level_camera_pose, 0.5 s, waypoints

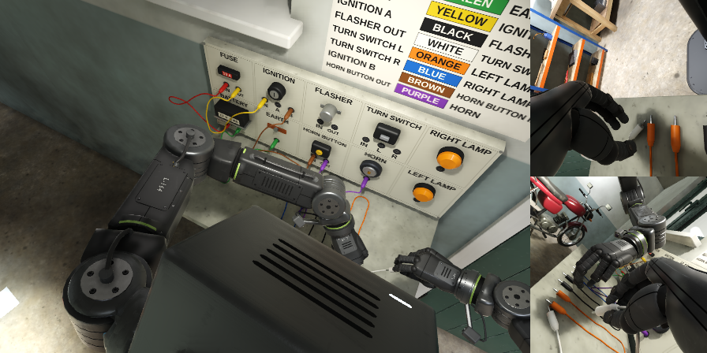R 289 736 233, -36 85 38, -74 -51 44, 4, tips 13 30 105, 20 47 105, 6 46 105, -9 36 47, -18 35 43. L 183 787 271, 23 96 15, -31 -7 95, 22, tips 13 -22 105, 20 -56 105, 5 -56 105, -8 -34 55, -18 -33 50. Base. Camera 868, -1 84 54, 100 1 0
R572684308464585538426449544004t500500500i500500500m500500500r500500500l500500500 L546697318523596515469493595022t500500500i500500500m500500500r500500500l500500500 B500500500

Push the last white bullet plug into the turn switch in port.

R571683309466586537427451547000t499510497i499495498m500496498r500499500 L543703320500600500466500594022i501500500l500500499
